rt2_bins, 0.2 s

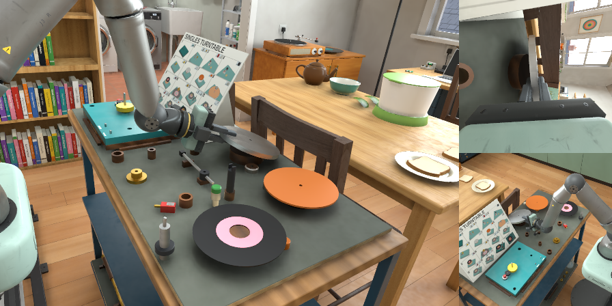R 630 90 881, 93 -19 -31, 31 -7 95, 12. Base. Camera 155 -609 1249, 51 74 -44, 85 -53 8

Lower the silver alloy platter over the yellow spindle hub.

0 127 128 129 128 129 128 255 128 128 128
